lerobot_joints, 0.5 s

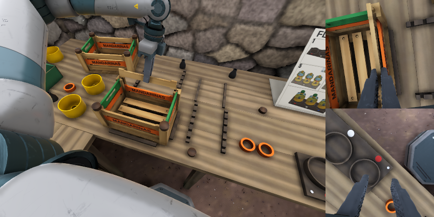R joints 99 84 -77 130 -75 106 9, 385 -440 218, 0 0 -100, -65 76 0, 46. L joints 105 46 -102 112 -74 97 -20, 509 270 161, -18 14 -97, 98 10 -17, 7. Torso joints 683. Base. Head 24 53. Camera 122 29 559, 54 24 -80, 40 -92 0
{"right_j1.pos": 99.2, "right_j2.pos": 83.8, "right_j3.pos": -77.3, "right_j4.pos": 130.5, "right_j5.pos": -74.7, "right_j6.pos": 105.6, "right_j7.pos": 8.7, "right_grip.pos": 36, "left_j1.pos": 105.5, "left_j2.pos": 46.0, "left_j3.pos": -102.2, "left_j4.pos": 112.5, "left_j5.pos": -74.4, "left_j6.pos": 96.8, "left_j7.pos": -20.0, "left_grip.pos": 5, "t1.pos": 683.0, "forward.pos": 0.0, "left.pos": 0.0, "turn_left.pos": 0.0, "pan.pos": 23.6, "tilt.pos": 53.4}

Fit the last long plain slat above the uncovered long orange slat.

{"right_j1.pos": 99.2, "right_j2.pos": 83.8, "right_j3.pos": -77.3, "right_j4.pos": 130.5, "right_j5.pos": -74.7, "right_j6.pos": 105.5, "right_j7.pos": 8.7, "right_grip.pos": 36, "left_j1.pos": 104.2, "left_j2.pos": 46.0, "left_j3.pos": -102.5, "left_j4.pos": 112.4, "left_j5.pos": -75.7, "left_j6.pos": 96.0, "left_j7.pos": -20.0, "left_grip.pos": 0, "t1.pos": 683.0, "forward.pos": 0.1, "left.pos": 0.0, "turn_left.pos": 0.0, "pan.pos": 23.6, "tilt.pos": 53.4}
